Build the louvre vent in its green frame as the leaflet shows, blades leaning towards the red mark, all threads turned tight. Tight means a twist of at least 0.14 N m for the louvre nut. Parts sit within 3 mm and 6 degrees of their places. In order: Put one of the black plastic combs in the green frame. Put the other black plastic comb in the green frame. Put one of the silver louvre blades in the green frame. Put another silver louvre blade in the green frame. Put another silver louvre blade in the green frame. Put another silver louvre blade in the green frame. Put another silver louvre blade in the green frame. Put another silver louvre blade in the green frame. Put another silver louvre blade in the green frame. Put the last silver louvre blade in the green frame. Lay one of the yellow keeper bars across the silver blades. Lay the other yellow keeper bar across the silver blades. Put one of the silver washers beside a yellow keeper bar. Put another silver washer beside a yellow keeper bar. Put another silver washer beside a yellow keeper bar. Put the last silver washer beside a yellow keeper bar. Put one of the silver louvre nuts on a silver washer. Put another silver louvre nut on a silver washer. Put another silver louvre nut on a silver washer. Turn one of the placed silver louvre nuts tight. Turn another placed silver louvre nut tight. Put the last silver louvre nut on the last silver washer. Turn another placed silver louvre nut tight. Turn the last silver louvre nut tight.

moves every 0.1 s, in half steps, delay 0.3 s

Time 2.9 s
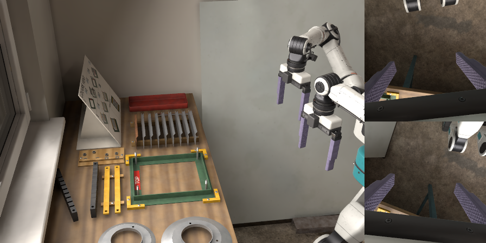C531 R604717634500600500541500409128e647663695 L608717558500600500541500409128e650661496

hold
B502500497
B508500487
B517500475
B525499462
R499502502 B532498452
L499500502 B538498442
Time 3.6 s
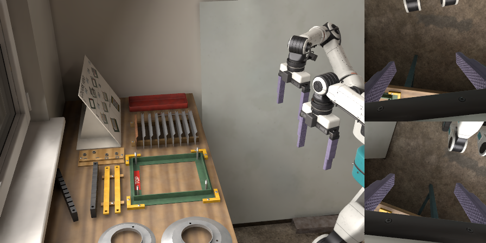C531 R603717637500600500538500407128e648663695 L605717560500600500538500407128e644661497

B542498435
R500500500 L499500502 B546497429
B548497426
B549497424
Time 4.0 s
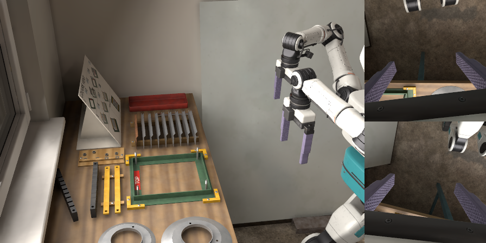C531 R599717647500600500521500402128e653664697 L587717571500600500522500402128e616661502

B549496425
B547496428
B543497434
B538498441
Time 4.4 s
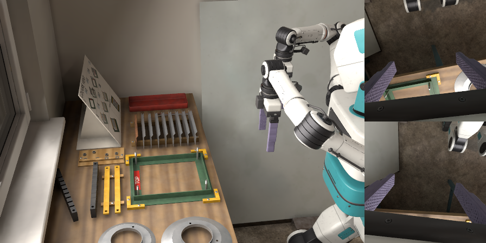C531 R597717661500600500498500400128e661664698 L568717590500600500499500400128e580661517

B533499449
R500500500 B526499459
B519499471
L501500498 B511500484
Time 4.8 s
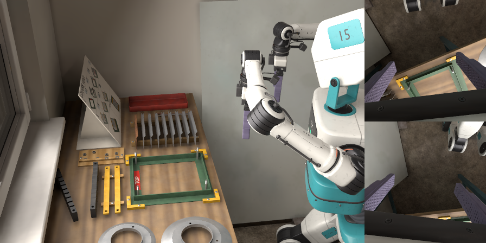C531 R597717673500600500480500402128e667664697 L556717609500600500480500402128e554661535

R498498499
L499500497
hold
L500500500
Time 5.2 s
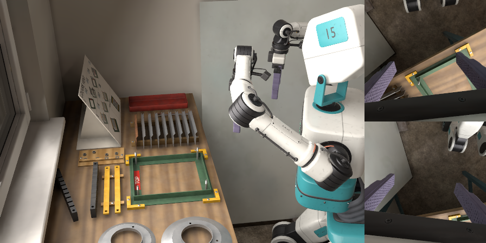C531 R597717677500600500474500403128e669664697 L552717615500600500474500403128e546661541

hold
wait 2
R500496500 L500496500
R500484500e500484500 L500484500e500484500
R500472500e500470500 L500472500e500470500
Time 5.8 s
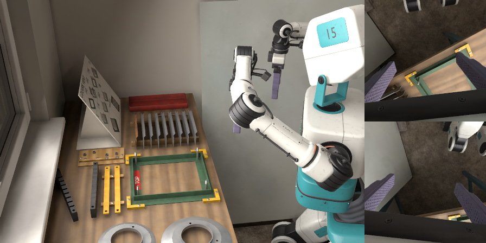C531 R597717677500600500474500403128e669663696 L553717614500600500475500403128e547661540

R500462500e500460500 L500460500e500462500
R500452500e499456497 L500452500e502458501
R500448500e499454497 L500450500e503456502
R500456500e500458500 L500456500e502458501
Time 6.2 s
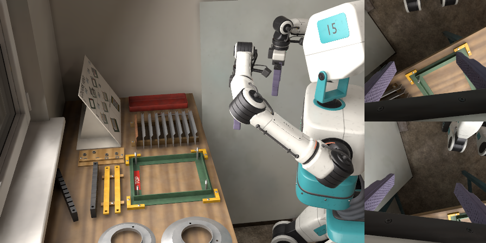C531 R597711677500600500474500403128e669658696 L552711614500600500475500403128e547656540

R500460500e499460502 L500460500e500460500
R500460500e500460500 L500460500e500460500
R500462500e500462500 L500462500e500460500
R500462500e500462500 L500462500e500460500
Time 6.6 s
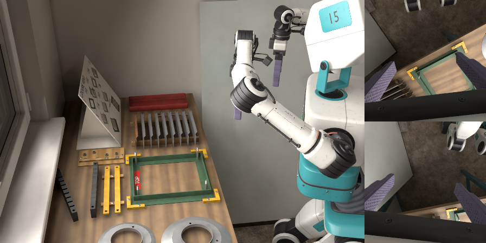C531 R597701677500600500474500403128e668648696 L552701614500600500475500403128e547646541

R500462500e500462500 L500460500e500460500
R500464500e500462500 L500464500e500462500
R500464500e500462500 L500464500e500464500
R500464500e500464500 L500464500e498464499
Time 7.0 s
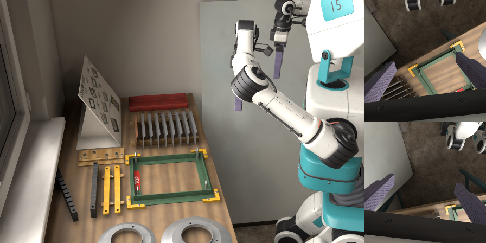C531 R597693677500600500474500403128e668642696 L552693614500600500475500403128e547640540

R500462500e502462501 L500464500e500462500
R500460500e500462500 L500462500e500460500
R500462500e500462500 L500460500e500462500
R500468500e501464503 L500468500e497464501
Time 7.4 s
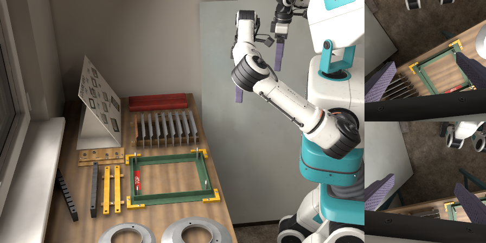C531 R597684677500600500474500403128e668631696 L552684614500600500475500403128e547629540

R500480500e502472504 L500480500e496472500
Le498486499
hold
hold
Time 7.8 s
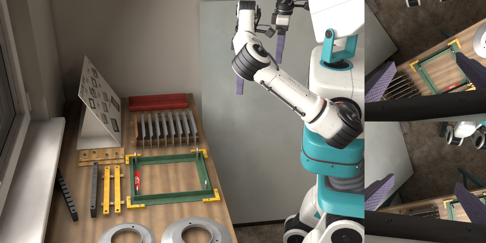C531 R597677677500600500474500403128e668624696 L552677614500600500475500403128e546622540

hold
hold
B500500499
B505500491
B513500477
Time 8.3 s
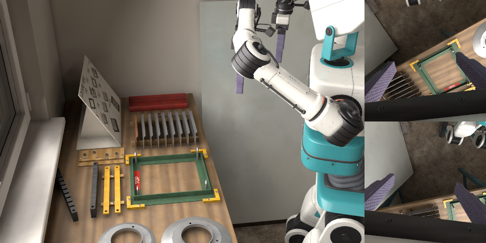C531 R597677677500600500474500403128e668623696 L552677614500600500475500403128e547621540

R499500502 L498500503 B521499462
B529499449
R502500501 B534498439
R502500501 B538498433
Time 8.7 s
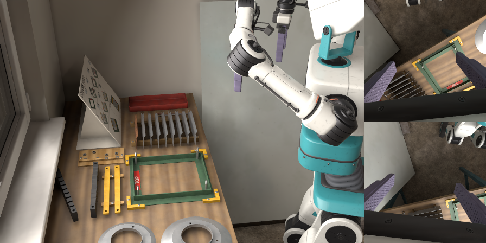C531 R599677680500600500468500405128e672623695 L551677621500600500468500405128e540621548

L502500501 B540497430
B539497430
B537498433
B533498440
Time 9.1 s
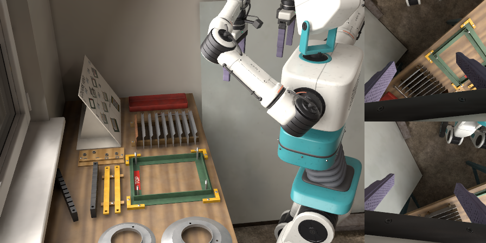C531 R606677692499600500450500413128e680624692 L546677643500600500450500413128e521621573

B527499451
L500500500 B520499464
B512500478
R499498497 L499500497
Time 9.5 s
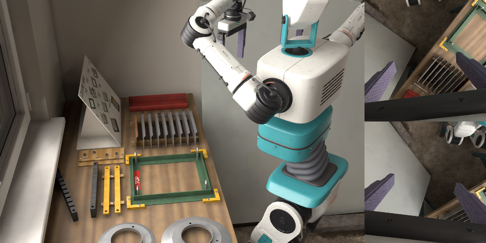C531 R614677701500600500435500424128e687624687 L547677664500600500435500424128e510621599

R498500499
L499498497
R500500500
hold
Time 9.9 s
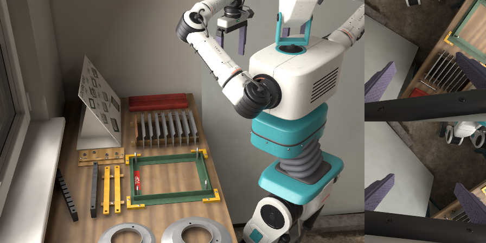C531 R616677702500600500432500427128e688624686 L547677668500600500432500427128e507621605

hold
hold
L489506495500494500460
L473516487500488500460
L447528475500476500460
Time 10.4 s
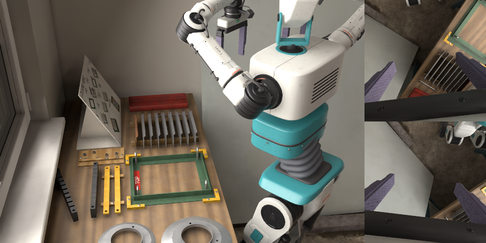C531 R616677702500600500432500427128e688624686 L547677667500600500432500426128e507621605

L425540466500466500500
L407548459500460500460
L401552455500456500460
L399554454498454499464e447522430
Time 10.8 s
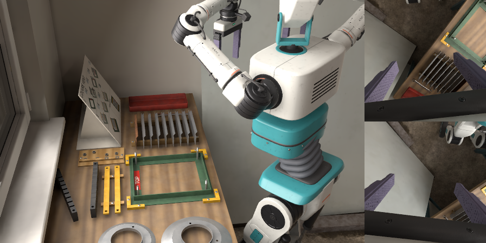C531 R616677702500600500432500427128e688624686 L541680665500600500440500420107e502622601

L399554454498454499500e455522430
L399554454500454500500e459526431
L399554454499454502500e465528432
L398554455499454502500e470530435
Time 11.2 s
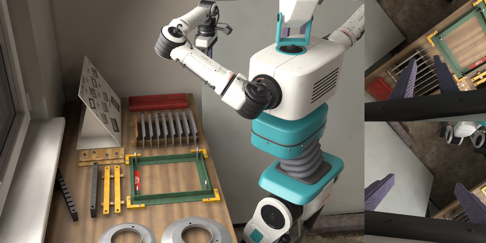C531 R616677702500600500432500427128e688624686 L517693654501600500473500404031e487629582

L398554455500454500500e475530439
L399554454500454500500
L399552454499456502500
L399554454499456502500
